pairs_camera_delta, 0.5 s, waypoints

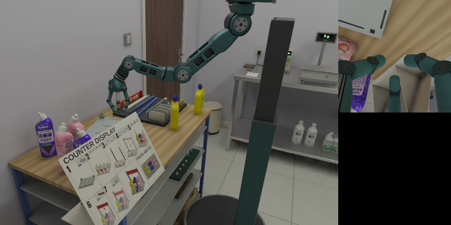R -255 -14 1284, 2 99 13, 94 3 -34, 34, tips 0 -25 153, 22 13 153, -22 13 152. Base. Camera 718, 2 -91 -41

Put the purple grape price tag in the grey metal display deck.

position x=+8 y=+59 z=+114 rotation rx=+15.6 ry=-10.1 rz=+5.2 grip=+1 thumb thumb_x=+0 thumb_y=+1 thumb_z=+0 index index_x=+0 index_y=+0 index_z=+0 middle middle_x=+0 middle_y=+0 middle_z=+0 | base forward=+0 left=+0 turn_left=+0.0
